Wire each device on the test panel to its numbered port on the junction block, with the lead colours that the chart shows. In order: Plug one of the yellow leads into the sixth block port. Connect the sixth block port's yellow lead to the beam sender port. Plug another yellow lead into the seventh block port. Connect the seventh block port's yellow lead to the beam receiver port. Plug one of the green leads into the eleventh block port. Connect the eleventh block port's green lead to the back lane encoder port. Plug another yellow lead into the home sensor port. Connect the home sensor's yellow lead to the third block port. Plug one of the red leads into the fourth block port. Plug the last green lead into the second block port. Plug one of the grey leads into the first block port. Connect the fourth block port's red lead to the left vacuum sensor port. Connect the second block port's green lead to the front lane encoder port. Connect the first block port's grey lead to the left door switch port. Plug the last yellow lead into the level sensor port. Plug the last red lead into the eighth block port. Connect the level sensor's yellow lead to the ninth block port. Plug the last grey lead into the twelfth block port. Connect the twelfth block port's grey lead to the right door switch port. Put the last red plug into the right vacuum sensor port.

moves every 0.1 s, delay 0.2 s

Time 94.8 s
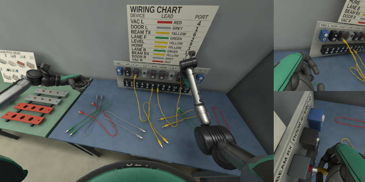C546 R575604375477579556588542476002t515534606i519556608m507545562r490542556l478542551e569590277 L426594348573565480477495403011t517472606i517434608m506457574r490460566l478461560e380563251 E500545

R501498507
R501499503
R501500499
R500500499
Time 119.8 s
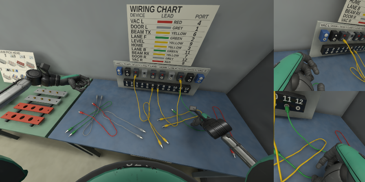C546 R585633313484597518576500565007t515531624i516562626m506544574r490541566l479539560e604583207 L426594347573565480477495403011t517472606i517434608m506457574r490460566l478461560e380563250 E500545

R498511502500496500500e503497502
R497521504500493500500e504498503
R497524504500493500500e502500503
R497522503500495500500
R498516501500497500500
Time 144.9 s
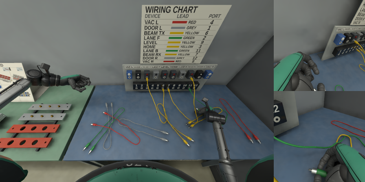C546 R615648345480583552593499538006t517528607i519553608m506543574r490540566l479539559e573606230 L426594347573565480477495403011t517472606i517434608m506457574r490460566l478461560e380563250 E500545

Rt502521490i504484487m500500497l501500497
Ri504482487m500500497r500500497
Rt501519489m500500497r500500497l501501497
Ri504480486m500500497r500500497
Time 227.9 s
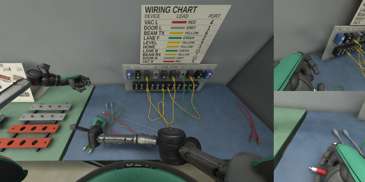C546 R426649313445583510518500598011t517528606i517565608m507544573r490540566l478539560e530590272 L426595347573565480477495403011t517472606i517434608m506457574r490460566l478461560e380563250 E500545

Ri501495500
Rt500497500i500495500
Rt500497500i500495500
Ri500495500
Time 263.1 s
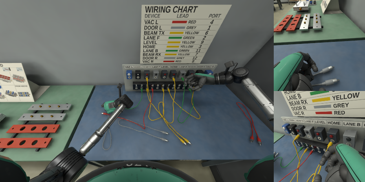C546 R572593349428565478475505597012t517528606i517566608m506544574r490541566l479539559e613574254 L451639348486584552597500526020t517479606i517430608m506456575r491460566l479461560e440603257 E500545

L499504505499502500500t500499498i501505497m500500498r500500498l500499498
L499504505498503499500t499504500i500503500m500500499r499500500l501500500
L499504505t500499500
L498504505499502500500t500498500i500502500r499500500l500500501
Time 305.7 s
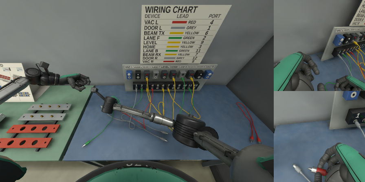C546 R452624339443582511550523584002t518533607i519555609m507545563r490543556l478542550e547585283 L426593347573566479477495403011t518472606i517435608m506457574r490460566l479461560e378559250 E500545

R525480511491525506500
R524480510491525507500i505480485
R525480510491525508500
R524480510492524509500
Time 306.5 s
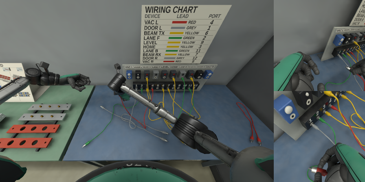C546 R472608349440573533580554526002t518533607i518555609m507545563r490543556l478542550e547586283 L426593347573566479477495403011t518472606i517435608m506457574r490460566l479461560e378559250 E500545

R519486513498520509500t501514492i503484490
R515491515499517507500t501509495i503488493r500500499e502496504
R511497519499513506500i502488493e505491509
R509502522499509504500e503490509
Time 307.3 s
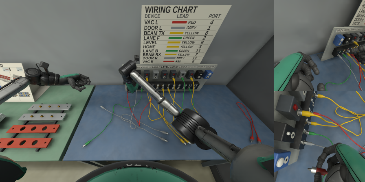C546 R482604365444565552573568493003t518533608i522555610m507545562r490543555l478542550e548582287 L426593347573566479477495403011t518472606i517435608m506457574r490460566l479461560e378559250 E500545

Rt502512493
Rt501509495i502488493
hold
hold
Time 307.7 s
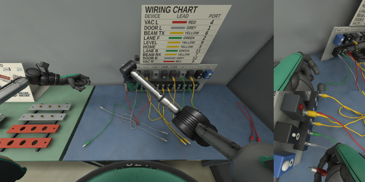C546 R483605367444565552573568493003t518533608i519555609m507545563r490543555l478542550e548581288 L426593347573566479477495403011t518472606i517435608m506457574r490460566l479461560e378559250 E500545

hold
R500500501
R500499507499502501500e500492506
R500499514498503501500e500485512
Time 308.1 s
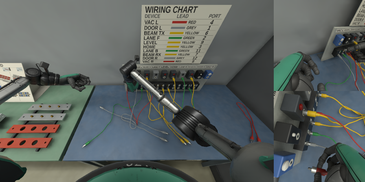C546 R483605367444565552573568493003t518533608i520555610m507545563r490543555l478542550e548581288 L426593347573566479477495403011t518472606i517435608m506457574r490460566l479461560e378559250 E500545

R501498518498504501500t501510494i501487492e499481514
R501499518499504501500t501509495i500488493e498482512
R501498514t502511493i502487491e500485509
R501499510t502513492i502485490e500488507
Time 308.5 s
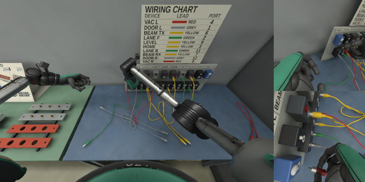C546 R483605374446565554571569488003t518533608i520555610m507545563r490543555l478542550e547574293 L426593347573566479477495403011t518472606i517435608m506457574r490460566l479461560e378559250 E500545

R501499507t502512493e500491506
R501499506t501509495i502488493m500500499e499492505
R501499505e499495503
R500499505e498496502
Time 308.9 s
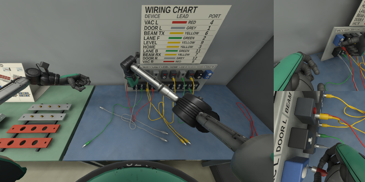C546 R483605377446565554571569487002t519533607i519555609m507545563r490543555l478542550e547570295 L426593347573566479477495403011t518472606i517435608m506457574r490460566l479461560e378559250 E500545

Rt501510494i502487492
Rt502512493i502486491m500500501
Rt502514492i503484490l500500501
Rt502516490i504483488
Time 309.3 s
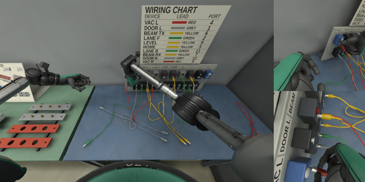C546 R483605379446565554571569488002t518533607i518555609m507545562r490543555l478542550e547569296 L426593347573566479477495403011t518472606i517435608m506457574r490460566l479461560e379559251 E500545

Rt503518489i505481486
R503500503t503519488i505480485
R504498506
R505497508
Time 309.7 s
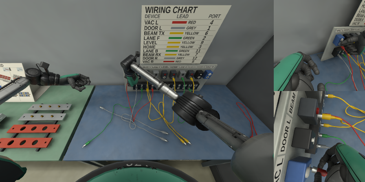C546 R483604379446565554571569488002t518533607i518555609m507545563r490543555l478542551e547569296 L426593347573566479477495403011t518472606i517435608m506457574r490460566l479461560e379559251 E500545

R504498510e499491505
R503498512e499488506
R503498513500501500500e498488506
hold
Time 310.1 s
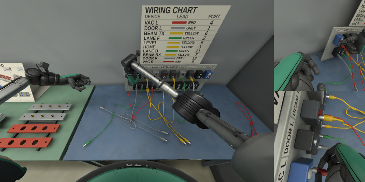C546 R484604381446565553571569488002t517533607i518555609m507545563r490543555l478542551e547566298 L426593347573566480477495403011t518472606i517435608m506457574r490460566l479461560e379559251 E500545

hold
R502500504
R503500500
Re500505497
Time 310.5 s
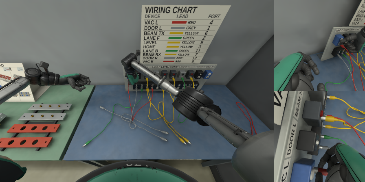C546 R484604381446565554571569487002t516534607i518556610m507545563r490543555l478542551e547565298 L426592347573566480477495403011t518472606i517435608m506457574r490460566l479461560e379559251 E500545

R502500501t503519488i505479485
R502500501
hold
Rt504519489i505480485r500500501
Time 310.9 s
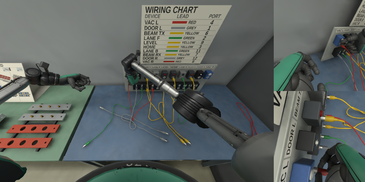C546 R484604381446565554571569488002t516533607i518556610m507545563r490543555l478542551e547567297 L426593347573566479477495403011t518472606i517435608m506457574r490460566l479461560e379559251 E500545

Rt503514491i504486489m500499502r500499502l501500501
Rt502504498i501499496m500499506r500499503l501499503
Rt501496499i499509498m500499510r500498508l501497506
Rt501494500i499510499r500499505l501498507
Rt501494501i499509500m499500505
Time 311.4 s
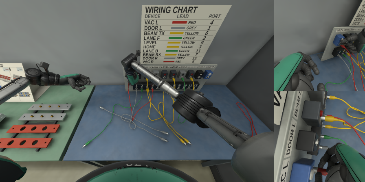C546 R484604381446565554571569487003t517533607i518558608m507544569r490542560l478540554e547567297 L426593347573566479477495403011t518472606i517435608m506457574r490460566l479461560e379559250 E500545

Rt500497500i499503500r500500502l500500502
Rt500500499l500500501
R500500499i500499500r500500502
Rr500500502
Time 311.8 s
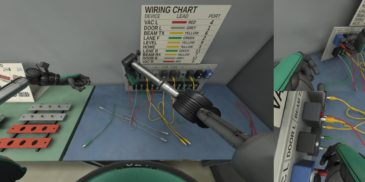C546 R484604381447565554571569487013t517528607i517566608m506544574r490541564l478539559e547567297 L426593347573566479477495403011t518472606i517435608m506457574r490460566l479461560e378559250 E500545

hold
R503497499r500499501
R506493497
R512487491
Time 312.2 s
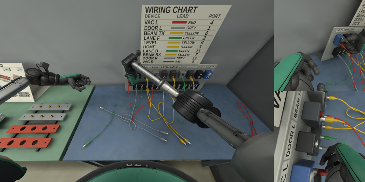C546 R484604380447565554571569487012t517528606i517566608m506544574r490541566l479539559e548567297 L426593347573566479477495403011t518472606i517435608m506457574r490460566l479461560e379559250 E500545

R517482483
R518480477502499499500
R515481474505497499500
R506484476511493498500
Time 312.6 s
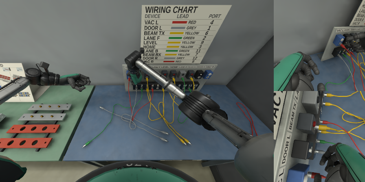C546 R490597374447565554571569488012t517528606i517566608m506544574r490540566l479539559e556570295 L426593347573566479477495403011t518472606i517435608m506457574r490460566l479461560e378559250 E500545

R498489480516490496500
R491493482518487496500e514519486
R488496482517485496500e508523482
R485500480512482496500e508518485
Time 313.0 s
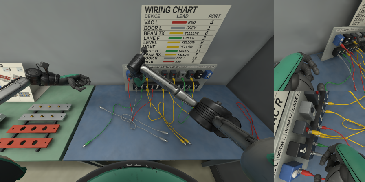C546 R491591365441556559574566512012t517528606i517566608m506544574r490540566l479539559e565576291 L426593347573566479477495403011t518472606i517435608m506457574r490460566l479461560e378559250 E500545

R483503478508480495500
R480508475503478493500
R478510474501476492500
R477512473500475491500
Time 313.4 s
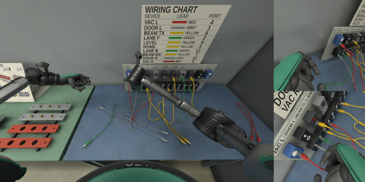C546 R483592356430553548572557540012t517528606i517566608m506544574r490540566l479539559e569581286 L426593347573566479477495403011t518472606i517435608m506457574r490460566l479461560e378559250 E500545

R477512473501475491500e505497501
R477511473502475492500e504495503
R477511473502475492500
R477512473503475492500
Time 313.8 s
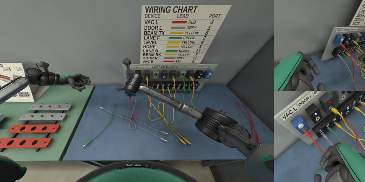C546 R473598343425562523559547565012t517528606i517566608m506544574r490540566l479539559e570580287 L426593347573566479477495403011t518472606i517435608m506457574r490460566l479461560e378559250 E500545

R476511473504475492500
R476511472505474493500
R476511472505474493500e496495504
R476512472506474494500e495495505
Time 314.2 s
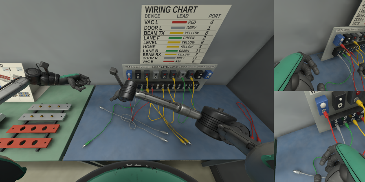C546 R463603331429570500536537585012t517528606i517566608m506544574r490540566l479539559e569579288 L426593347573566479477495403011t518472606i517435608m506457574r490460566l479461560e378559250 E500545

R475512472507475495500e493496505
R475512472507475496500
R476511472508474496500
R476512472508474497500
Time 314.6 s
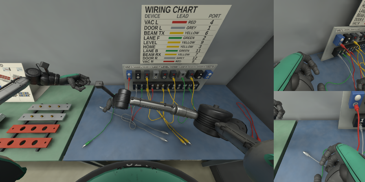C546 R453609318438576483505526596012t517528606i517566608m506544574r490540566l479539559e566578289 L426593347573566479477495403011t518472606i517435608m506457574r490460566l479461560e378559250 E500545

R475512472508474498500
R476513473509474499500e489495505
R477515473509474500500e489495505
R480520476508475502500e491497502
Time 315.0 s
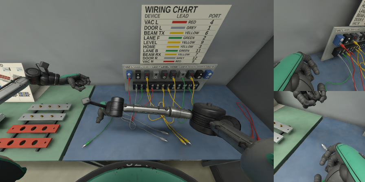C546 R444614306450582471469514594012t517528606i517566608m506544574r490540566l479539559e561577291 L426593347573566479477495403011t518472606i517435608m506457574r490460566l479461560e378559250 E500545

R483525479506476504500
R486529484505479504500
R489533487503484504500
R492534491502491503500
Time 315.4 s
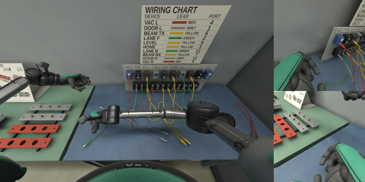C546 R436625296458583464439503579012t517528606i517566608m506544574r490540566l479539559e557576291 L426593347573566479477495403011t518472606i517435608m506457574r490460566l479461560e378559250 E500545

R494533493501496501500
R497521496
R499508499
hold
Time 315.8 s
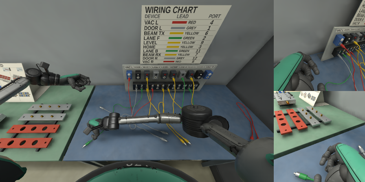C546 R434637293460583462431500573012t517528606i517566608m506544574r490540566l479539559e554580289 L426593347573566479477495403011t518472606i517435608m506457574r490460566l479461560e379559250 E500545

hold
R494506492
R487513483500501500500
R483516478
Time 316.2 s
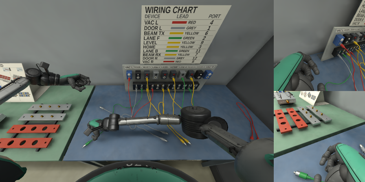C546 R433638292459583462432500573012t517528606i517566608m506544574r490540566l479539559e553581288 L426593347573566479477495403011t518472606i517435608m506457574r490460566l479461560e378559250 E500545

R484516480500501500500e484512488
R489515486
R494514492
R498513497
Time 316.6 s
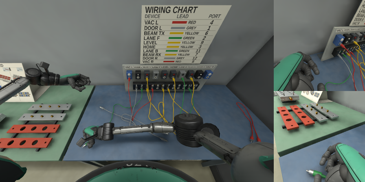C546 R427645285459583462432500574012t517528606i517566608m506544574r490540566l479539559e547586283 L426593347573566479477495403011t518472606i517435608m506457574r490460566l479461560e379559250 E500545

R500512499e498508491
R501508500
hold
Rm500500502
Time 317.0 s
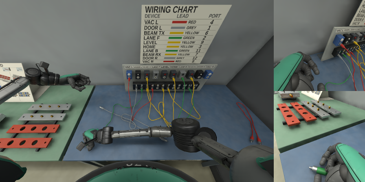C546 R426649284459583462433500574012t517528606i517566608m506544573r490540566l479539559e545588280 L426593347573566479477495403011t518472606i517435608m506457574r490460566l479461560e378559250 E500545

Rt500502500i500497500
Rt500505500i501495500
hold
Ri501495500
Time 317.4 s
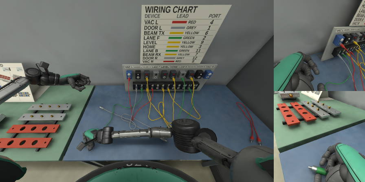C546 R426649284459583462433500574009t517530606i518563608m506544573r490540566l479539559e545588280 L426593347573566479477495403011t518472606i517435608m506457574r490460566l479461560e378559250 E500545

Rt500497500i500495500
Ri500495500
Ri500495500
Rt500503499i500497498m500500501
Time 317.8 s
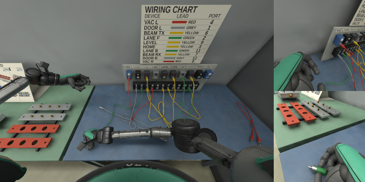C546 R426649284459583463433500574006t517530606i518558608m506544573r490540566l479539559e545588280 L426593347573566479477495403011t518472606i517435608m506457574r490460566l479461560e378559250 E500545

Rt501511496i502492495m500500499r500500498l500500498
Rt502518492i503486490m500500497r500500497l501500497
Rt502519491i503484490m500500497r500500497
Rt502518491i503483490m500500497r500500497l501501497
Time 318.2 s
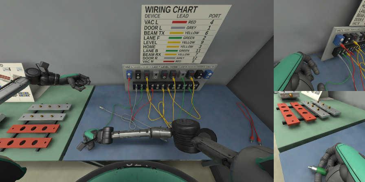C546 R426649284459583463433500574002t518533606i519556607m506544571r490540564l479539558e545588280 L426593347573566479477495403011t518472606i517435608m506457574r490460566l479461560e378559250 E500545

Rm500500497r500500497
Rm500500497r500500497l500500498
R500501499t502517490m500500497r500500497l500500498
R500498499
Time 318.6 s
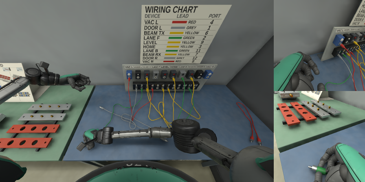C546 R426649284459583462433500574001t518534606i519556608m506544567r490540561l479540555e545588280 L426593347573566479477495403011t518472606i517435608m506457574r490460566l479461560e378559250 E500545

R500493499i504482489m500500497r500501497l500501498
R500485500t502515492i504483490l500501498
R500478500t501511495i503487493m500501498r500501498l500501498
R501474501t501507497i502490495m500501498r500501498
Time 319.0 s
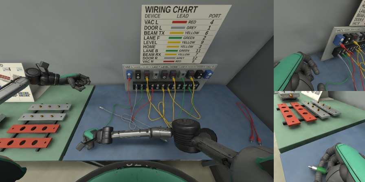C546 R426646283459583462433500574001t518534606i518556608m506544564r490541557l478541552e546588280 L426593347573566479477495403011t518472606i517435608m506457574r490460566l479461560e379559250 E500545

R500472501m500501499l500501499
R500481500t500508496i502490494r499502499
hold
hold
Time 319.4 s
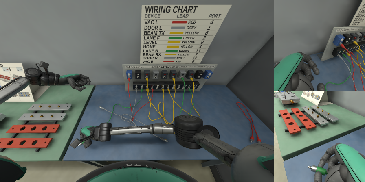C546 R426636284459583462433500574002t518533607i518556609m506545562r490542556l478542551e548586283 L426593347573566479477495403011t518472606i517435608m506457574r490460566l479461560e378559250 E500545

hold
hold
hold
hold
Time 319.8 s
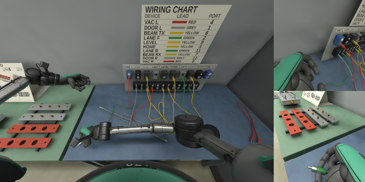C546 R426636284459583462433500574002t517534607i518556609m506545562r490543555l478542550e548586283 L426593347573566479477495403011t518472606i517435608m506457574r490460566l479461560e378559250 E500545

R518492511497511500500e518504498
R535485522494522499500e534508493
R545482528492527499500t501509495i502489493e539510489
R545482527492527500500t502511494i503487492e535508488
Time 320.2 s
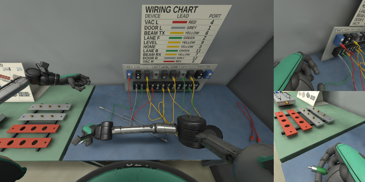C546 R433633288454582465444504583002t517534607i518556609m506545562r490543555l478542550e555587282 L426593347573566479477495403011t518472606i517435608m506457574r490460566l479461560e379559250 E500545

R544482526492528500500t502512493i503486490e533506488
R543482526492528501500t502514492i504484489
R543482527492527502500t502516491i504483488
R544483527492527502500t502517490i504482487
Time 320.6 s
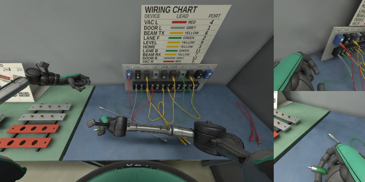C546 R450625300442578477480515597002t518534606i519556608m506545562r490543555l478542550e568590277 L426593347573566479477495403011t518472606i517435608m506457574r490460566l479461560e378559250 E500545

R544482526492527503500e523500489
R543482526493527504500e522499490
R543482526494526505500e520499490
R543482526494526505500e518499490
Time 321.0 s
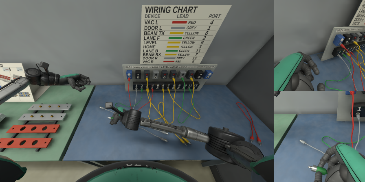C546 R468617312432573492517526595002t518534606i519556608m506545562r490543555l478542550e579591272 L426593347573566479477495403011t518472606i517435608m506457574r490460566l479461560e378559250 E500545

R543482525495527506500e516499490
R543482525495527506500e514498491
R542483525496526506500e512499492
R542482526497526507500e510499493
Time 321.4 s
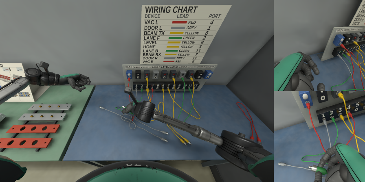C546 R486610324427567514548536580002t518534606i519556608m506545562r490543555l478542550e586590268 L426593347573566479477495403011t518472606i517435608m506457574r490460566l479461560e378559250 E500545

R542482526498527508500e508499494
R542482526498527508500e506499496
R541482525499526507500e504499497
R540483525499525507500e501499499
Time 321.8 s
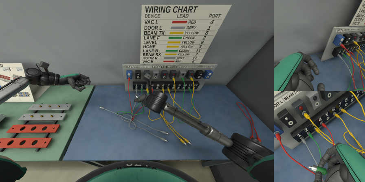C546 R503602336430560538569545556002t518534606i519556608m506545562r490543555l478542550e590589265 L426593347573566479477495403011t518472606i517435608m506457574r490460566l479461560e378559250 E500545

R537486524498524506500e498499503
R534491522495523505500t502515492i504483489
R529497520489520503500t502516492i504482488
R524502518484517502500t501514493i503484489
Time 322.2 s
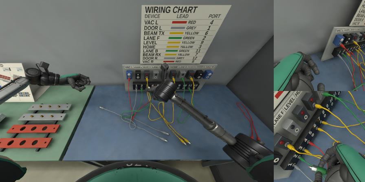C546 R519596347441556558580554528002t518534606i519556608m506545562r490543555l478542550e589589266 L426593347573566479477495403011t518472606i517435608m506457574r490460566l479461560e378559250 E500545

R518507517482514502500t502516491i504482488
R514510518483511502500t502517491i504481487
R510512521488508502500t502515492i503483488
R507513524492505501500t501513493i503484490
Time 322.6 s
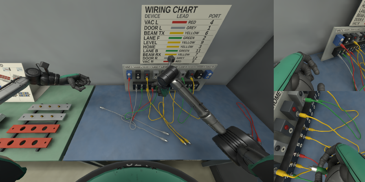C546 R528599355451568555580559498002t517534606i519556608m506545562r490543555l478542550e582588273 L426593347573566479477495403011t518472606i517435608m506457574r490460566l479461560e378559250 E500545

R503514526t502514492i504484489e492493513
R501513526t502516491i504482487e493493512
R500509517t502517491e496496506
R500503506
